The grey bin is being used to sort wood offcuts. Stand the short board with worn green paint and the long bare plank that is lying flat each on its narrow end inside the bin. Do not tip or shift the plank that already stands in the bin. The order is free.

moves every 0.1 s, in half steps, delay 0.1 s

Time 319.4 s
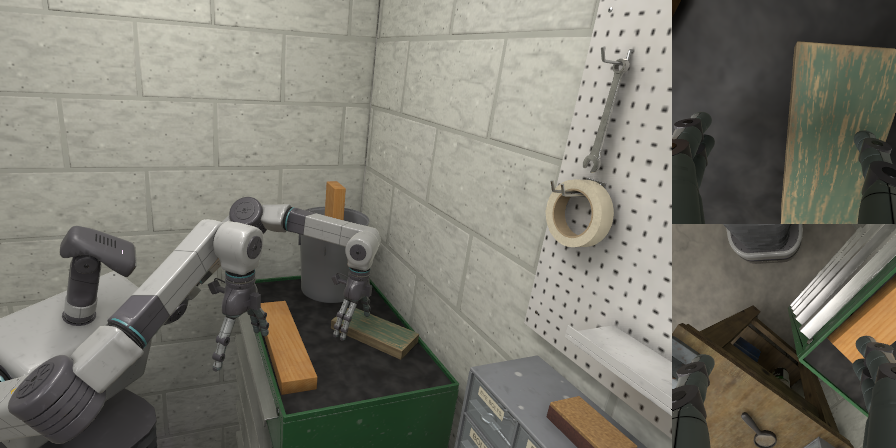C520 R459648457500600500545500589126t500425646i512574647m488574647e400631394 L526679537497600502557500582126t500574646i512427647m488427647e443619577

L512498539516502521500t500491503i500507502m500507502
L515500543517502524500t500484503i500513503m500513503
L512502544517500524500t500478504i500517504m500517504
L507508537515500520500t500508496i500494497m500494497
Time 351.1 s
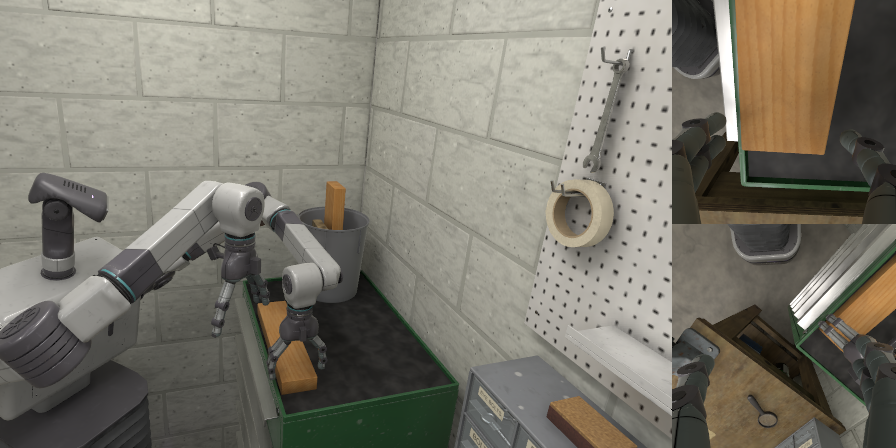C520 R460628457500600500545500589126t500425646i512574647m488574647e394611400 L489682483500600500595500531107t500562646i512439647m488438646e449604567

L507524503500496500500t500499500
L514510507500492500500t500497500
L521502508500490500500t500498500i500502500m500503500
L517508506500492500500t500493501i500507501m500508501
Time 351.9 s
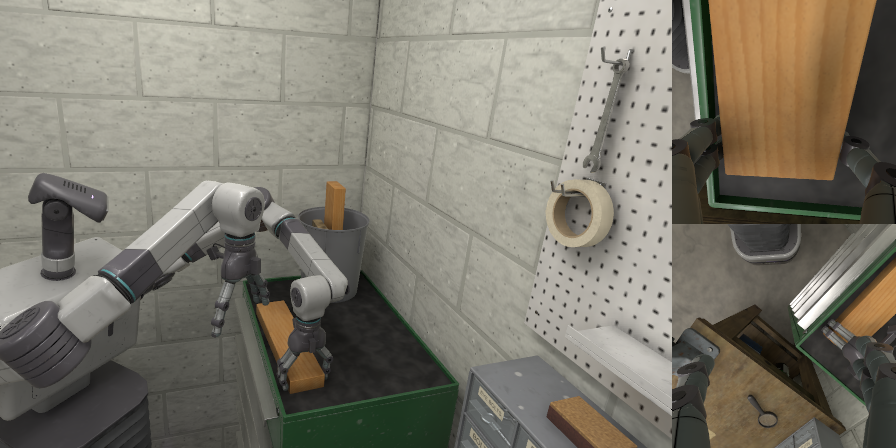C520 R460628457500600500545500589126t500425646i512574647m488574647e394611400 L494689485500600500593500537086t500551647i512448647m488447647e451607566

R496496500 Lt500510498i500492499m500492500
Lt500500499i500501499m500503500
Lt500492500i500505500m500504500
Lt500491500
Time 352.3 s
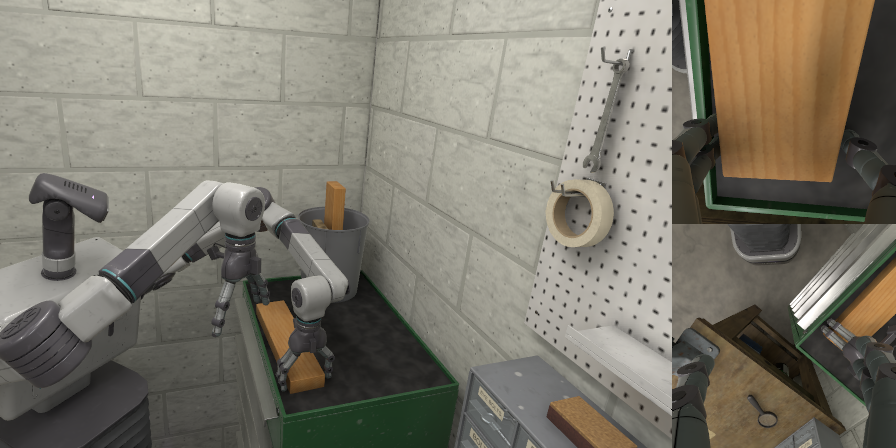C520 R460628458500600500545500589126t500425646i512574647m488574647e394611400 L494689485500600500593500537096t500557645i512444646m488444647e451607566

Lt500495500i500506500m500505500
Lt500499500i500506500
Lt500501500i500501500m500505500
Lt500499500m500499500
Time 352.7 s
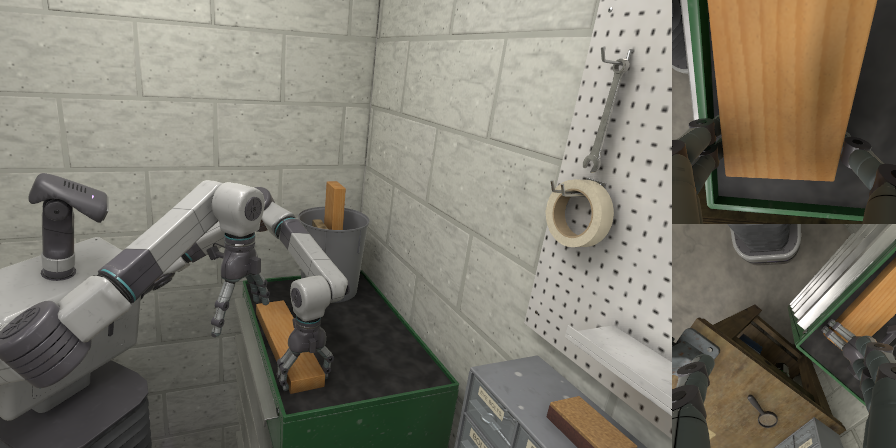C520 R459628457500600500545500589126t500425646i512574647m488574647e394611400 L494689485500600500593500537088t500552646i512448646m488448647e451607566

Lt500496500i500506500m500504500
Lt500482500i500517500m500514500
Lt500470497i500526499m500526499
L496494500t500467495i500528498m500527498
L496478500t500465494i500529497m500528497
L495456502t500464494
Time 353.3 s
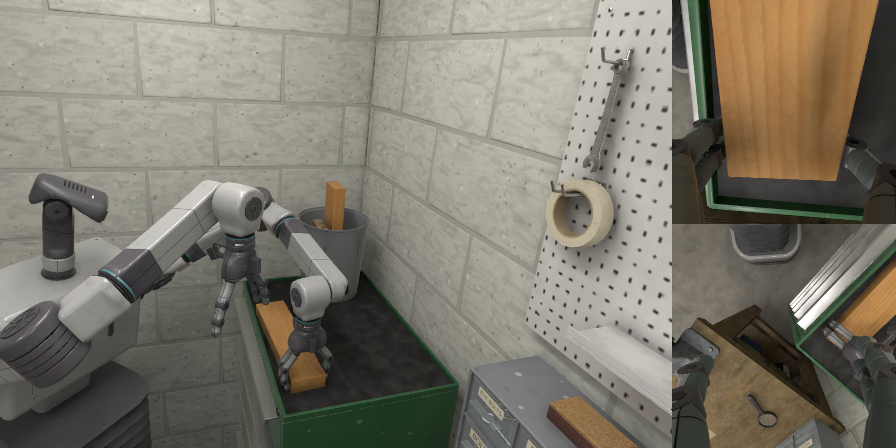C520 R460628457500600500545500589126t500425646i512574647m488574647e394611400 L494689485500600500593500537083t500550646i512451647m488450647e451607566

L495428502500502500500
L495408502t500465494
L495396502e487478498
L497394501e489480495
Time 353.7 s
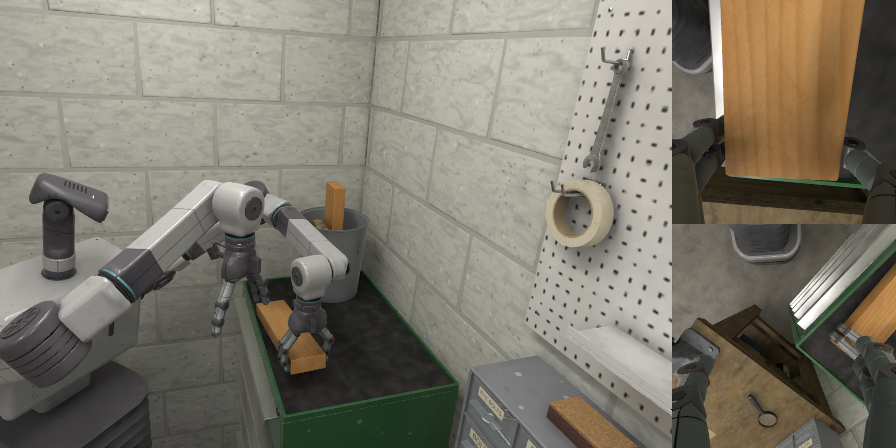C520 R459628458500600500545500589126t500425646i512574647m488574647e393610400 L493670486500600500593500537083t500550646i512450647m488450647e447602568

L497396501
L496396503
L496398503
L495394502
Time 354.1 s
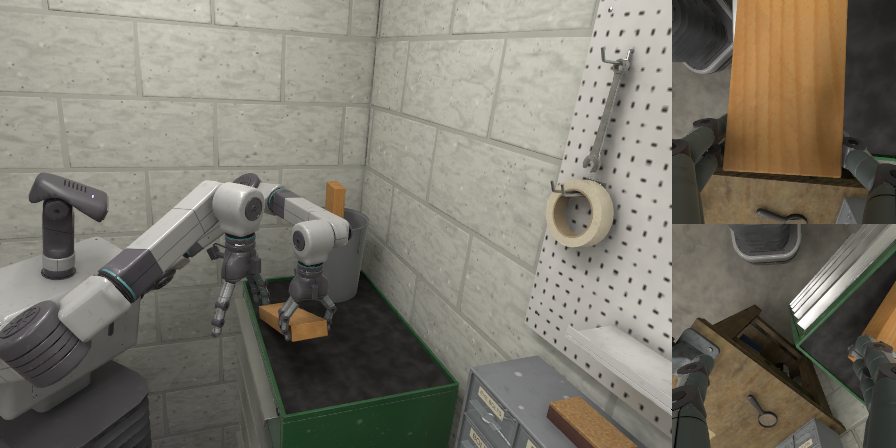C520 R460628457500600500545500589126t500425646i512574647m488574647e393610400 L494649487500600499593500537083t500550646i512451647m488450647e443596567

L495398502e493478474
L494398504e493480472
L494400508e490478471
L490398511e488476470
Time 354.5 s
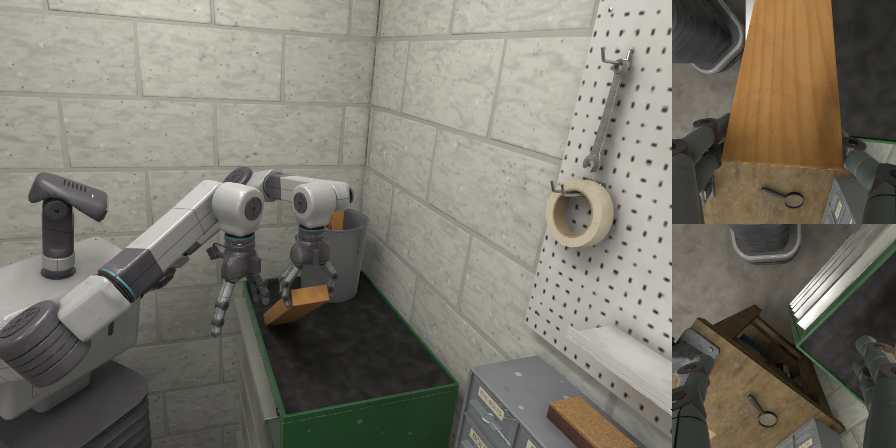C520 R460628457500600500545500589126t500425646i512574647m488574647e394611400 L493628488500600499593500536083t500550646i512451647m488450647e440591564

L487402523504500500500
L481408535502500501500
L476428550493498497500
L472444562484498492500
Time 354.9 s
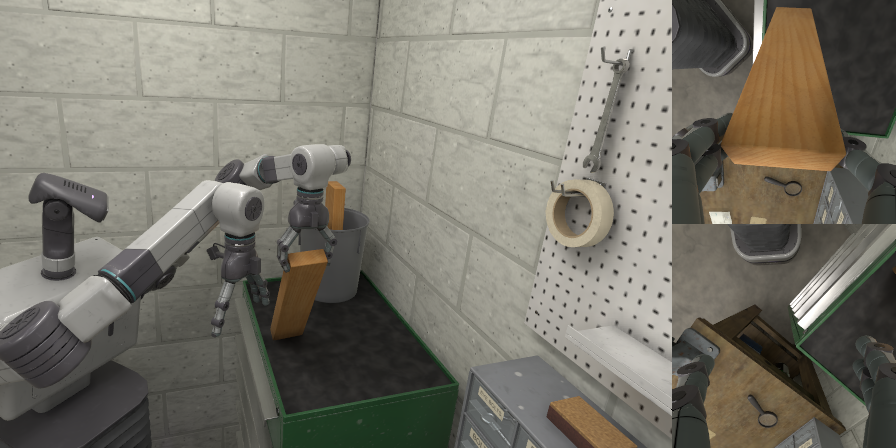C520 R459628457500600500545500589126t500425646i512574647m488574647e394610400 L490610495501600497593500537083t500550646i512451647m488451647e435586566

L468460576474500490500
L466470579470500488500e476546609
L462478584470500488500
L463484580472500489500
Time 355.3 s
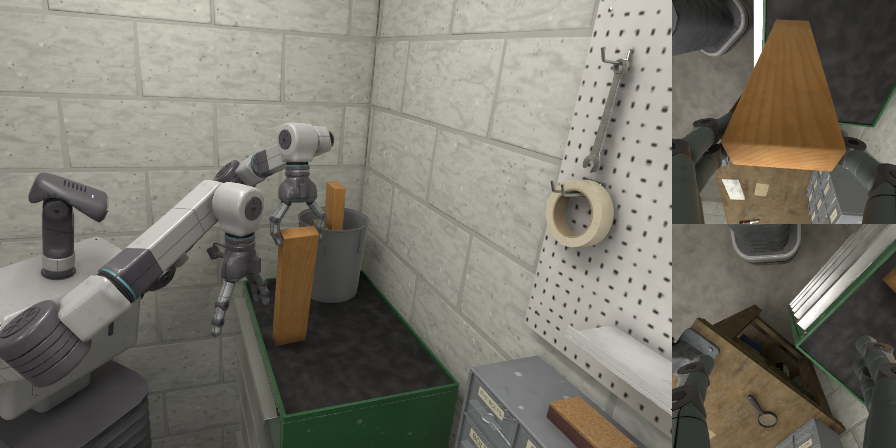C520 R459628458500600500545500589126t500425646i512574647m488574647e393610400 L483604512509597476593500537083t500550646i512451647m488451647e428596590

L469492565478500491500
L476498544485500495500
L486500520493500497500
hold
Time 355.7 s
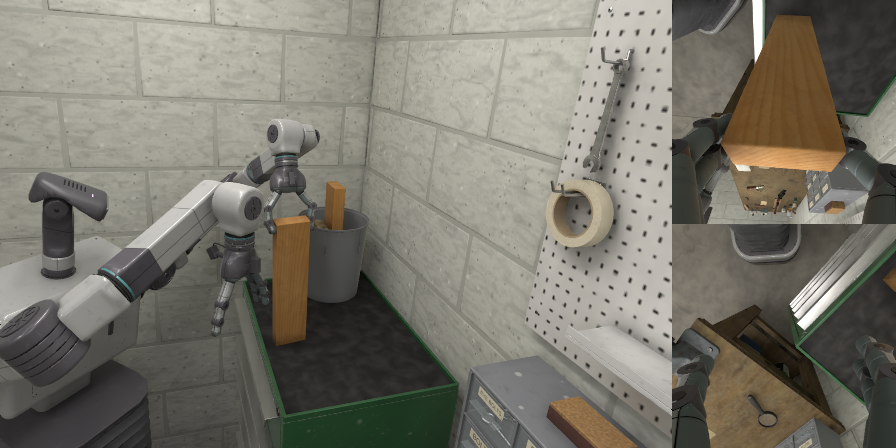C520 R459628458500600500545500589126t500425646i512574647m488574647e393611399 L479603523515592463593500537083t500550646i512451647m488451647e425606601

hold
hold
L497500501
R495490502 L495494502
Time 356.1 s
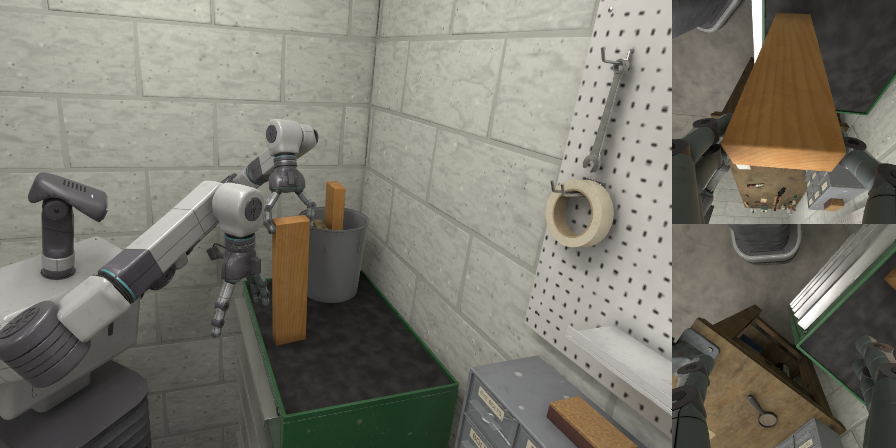C520 R460628457500600500545500589126t500425646i512574647m488574647e394611400 L479603523515592463593500537083t500550646i512451647m488451647e424607603

R493480501e497486510 L495484502e490474497
R494470499e495476511 L494472499e480454499
R492462498e491466514 L489456499e475440501
R491458500e492462516 L489452499e479436498
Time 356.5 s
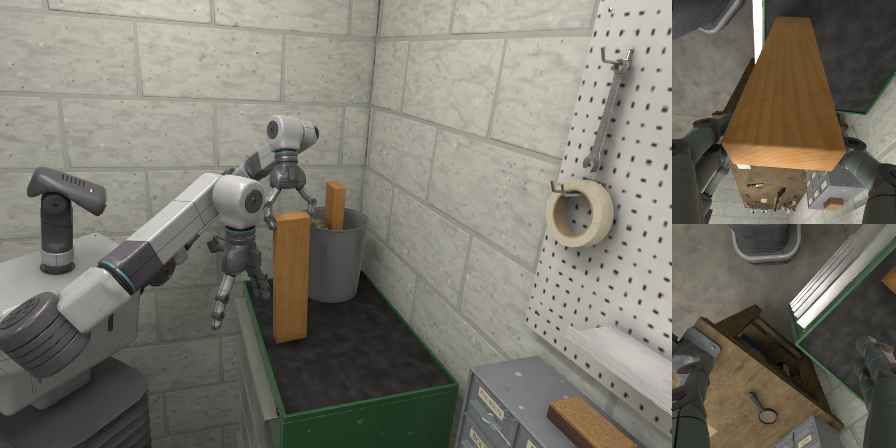C520 R459622458500600500545500589126t500425646i512574647m488574647e392605401 L479598523515592463593500537083t500550646i512451647m488451647e420600603

R494450499499500497500e490456520 L494442499e478428496
R496448500e491456522 L496440498e478424491
R498450499500500500500e493456523 L498444499e479428492
R499452497e491456522 L498450499501500498500e480434495
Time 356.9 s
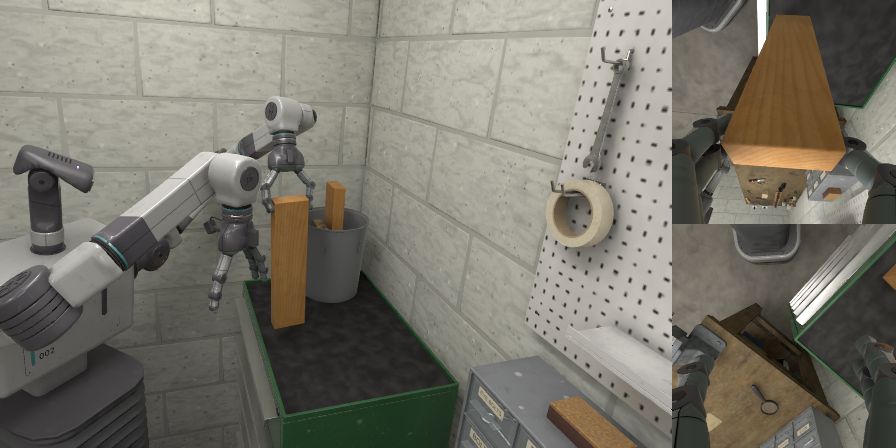C520 R459611458501600500545500589126t500425646i512574647m488574647e389595405 L478587523515592463593500537083t500550646i512451647m488451647e415584603

R497456496e491458518 L498452499e485440495
R495458497e494460517 L496452498e487442494
R494456499e494460517 L495454497e487444494
R496458498e494460517 L495454497e489444495
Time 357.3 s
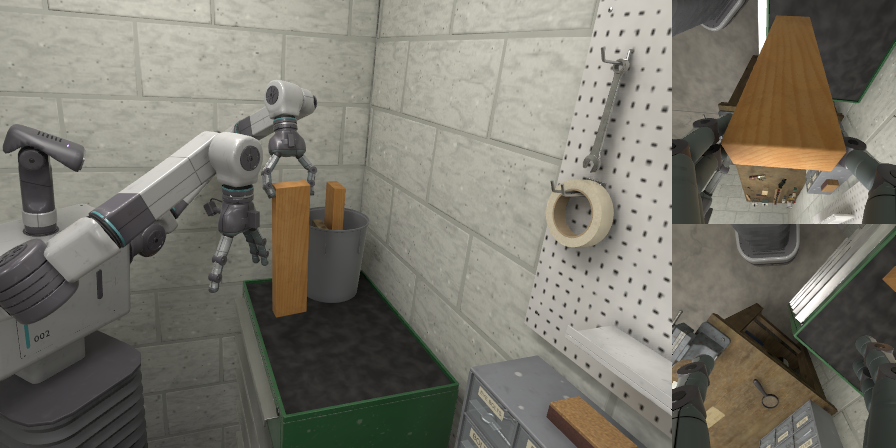C520 R459603458500600500545500589126t500425646i512574647m488574647e388588407 L478578523515592463593500537083t500550646i512451647m488451647e412574602

R496458498e494458517 L496454500e489444495
R496458498e494458517 L498454499e489444495
R496458498e496460518 L496454498e490444493
R496460498e497462516 L495454497e492448494
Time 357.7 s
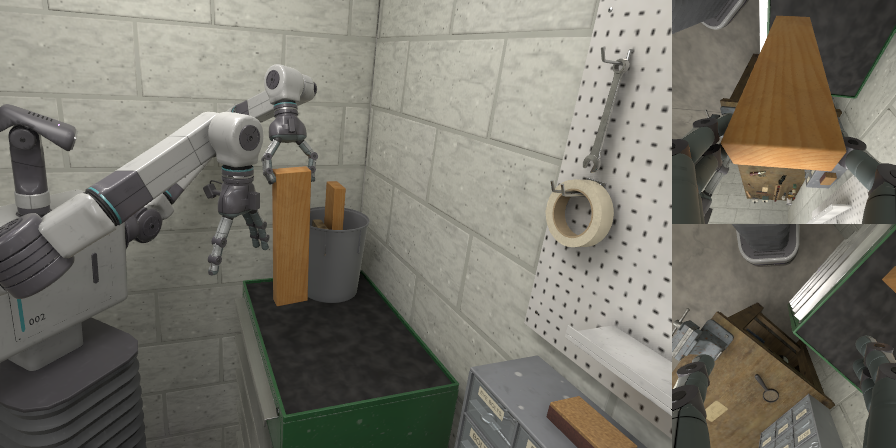C520 R459594458501600500545500589126t500425646i512574647m488574647e386579409 L478570523515592463593500537083t500550646i512451647m488451647e409562602

R496458498e496460518 L496454498e493448492
R497458496e497460516 L496454498e495450493
R496462498e497462514 L496456498e496450494
R496460498e497462514 L496456498e494450495
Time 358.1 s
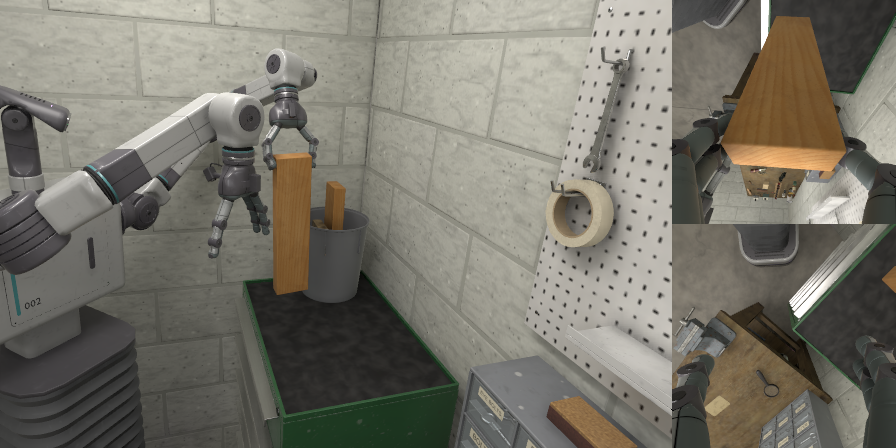C520 R459585458501600500545500589126t500425646i512574647m488574647e384570412 L478561523515592463593500537083t500550646i512451647m488451647e407551601

R496458498e499462515 L496456500e495450493
R494460499e497462514 L496456500e495450493
R494464499e498462513 L496458498e496452494
R496462498e500464513 L496458498502500501500e499452493
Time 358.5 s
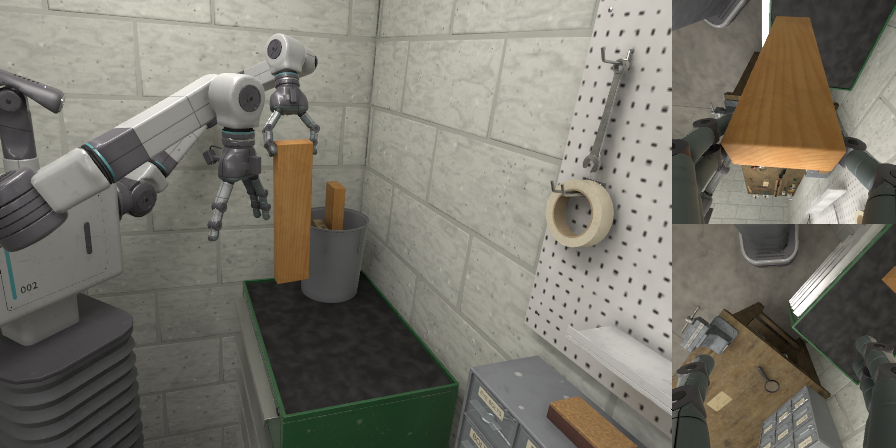C520 R459577458501600500545500589126t500425646i512574647m488574647e384561413 L479552523515592463593500537083t500550646i512451647m488451647e405540600

R497460496502500501500e500462513 L496456498e499450493
R497460496e499460511 L496456498e496450494
R495458497e499458511 L496454498e495450493
R494458499e501460512 L495454497e495450493
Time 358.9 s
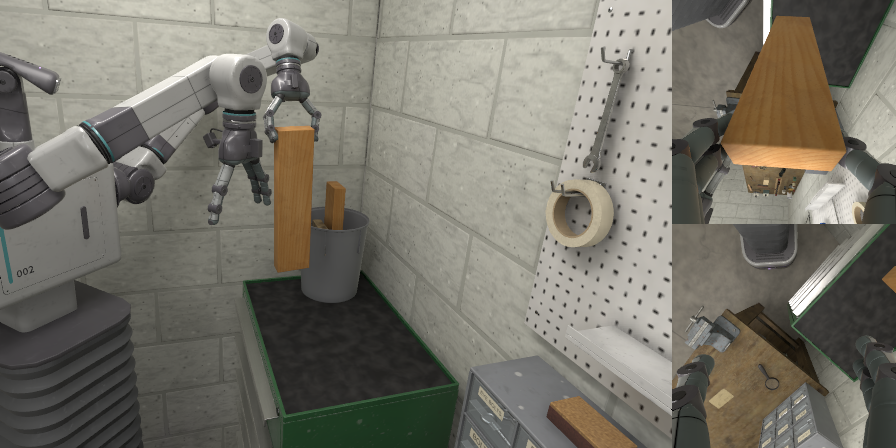C520 R460569457500600500545500589126t500425646i512574647m488574647e383553414 L479544523514592463593500537083t500550646i512451647m488451647e404530599

R495464497e501466507 L494460499e495454497
R496474498e504470502 L494470499e496460500
R496484498e503480504 L496480498e496472498
Le498488495
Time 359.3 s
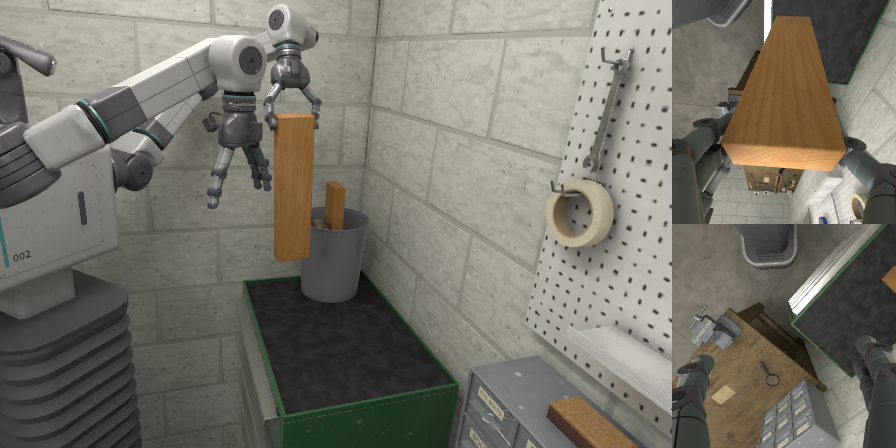C520 R460562458500600500545500589126t500425646i512574647m488574647e383545414 L479537523515592463593500537083t500550646i512451647m488451647e402520599

hold
hold
R494492499 L494488499
hold
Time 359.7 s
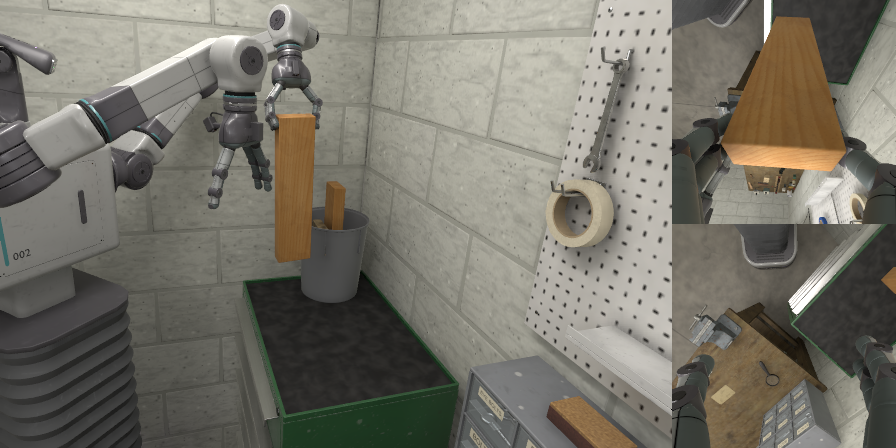C520 R460562457500600500545500589126t500425646i512574647m488574647e383544414 L480538523514592463593500537083t500550646i512451647m488451647e402519599

L493490501500498500500
L497486510498492499500
L502482523498486499500
L506478538496478498500
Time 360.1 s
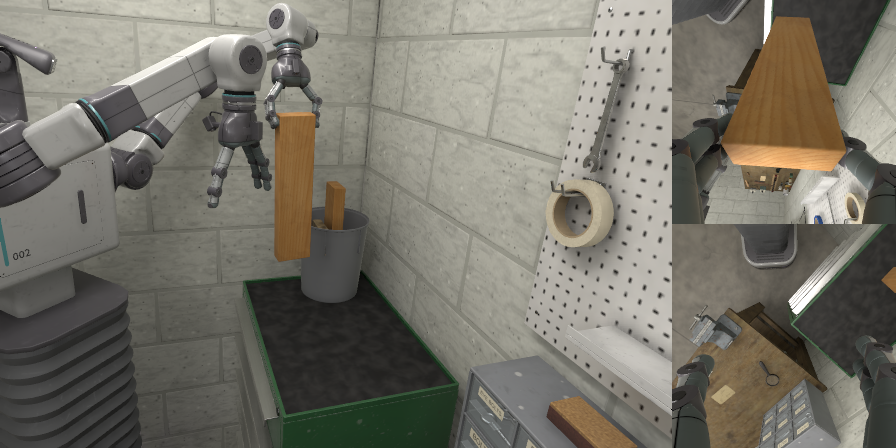C520 R460562457500600500545500589126t500425646i512574647m488574647e383544414 L480537524516592463591500541083t500550646i512451647m488451647e401519599

L510474549495470497500
L513470555492466498500
L513470555492466498500
L518474555495464497500
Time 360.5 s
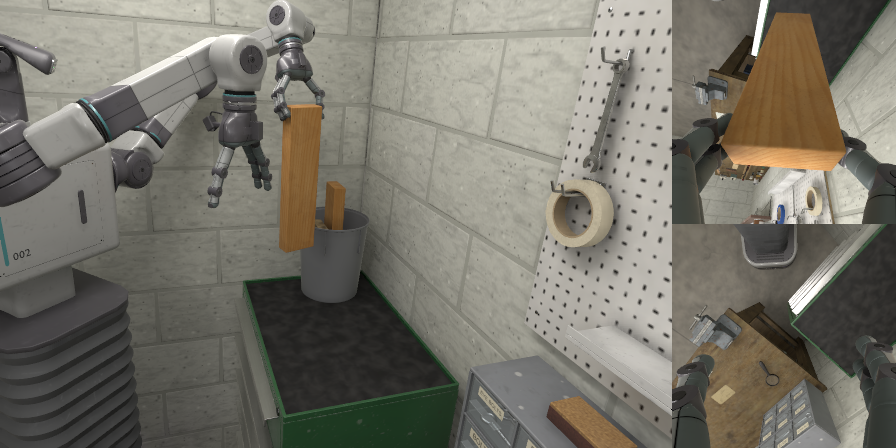C520 R460562458500600500545500589126t500425646i512574647m488574647e383544414 L484532537527589463578503562083t500550646i512451647m488451647e396520604

L521478553496464498500
L528480552496464498500
L533484552499464497500
L539490552501464498500
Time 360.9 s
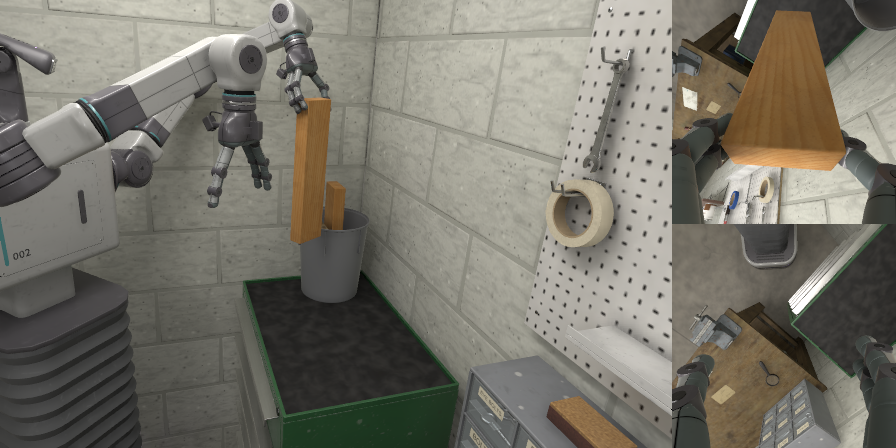C520 R460562457500600500545500589126t500425646i512574647m488574647e383544414 L490530548536588468561504579083t500550646i512451647m488451647e394520605

L544492552501464498500
L544492550500464500500
L545494553500464500500
L544494550501464498500e524496483
